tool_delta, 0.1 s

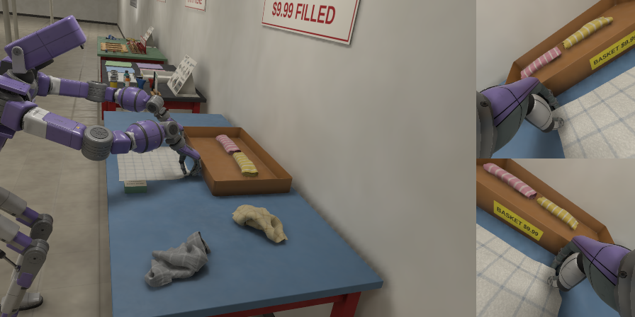R -128 673 1463, -2 100 5, 95 0 33, 15, tips 15 32 124, 21 62 125, 4 62 125, -13 63 122. L -234 673 1771, 1 100 -5, -95 0 -32, 15, tips 15 -32 124, 21 -62 125, 4 -62 125, -13 -63 122. Base. Camera 694, 5 37 93, 99 -12 0

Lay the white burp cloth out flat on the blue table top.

R495505491500500500501t500501500i500500500m500500500r500500500 L495495491500500500501t500500500i500500500m500500500r500501500 B500500500
